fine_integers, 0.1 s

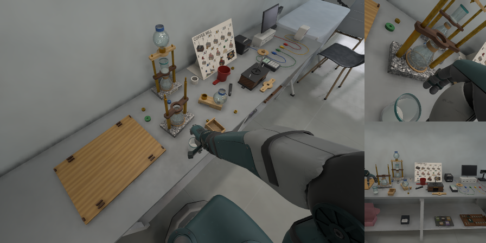R 231 417 146, 0 0 -100, 41 91 0, 85, tips 15 -3 125, 21 96 126, 4 96 126. Base. Head 50 57. Camera -15 227 788, 35 42 -84, 77 -64 0
23051,41738,14585,6525,30706,27,8460,1459,-342,12467,2105,9590,12566,427,9647,12559,0,0,0,8726,9960

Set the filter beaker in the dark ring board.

23360,42276,14073,6526,30705,29,7674,1559,58,12467,2105,9189,12566,427,9247,12559,-9,0,-2,8718,9959
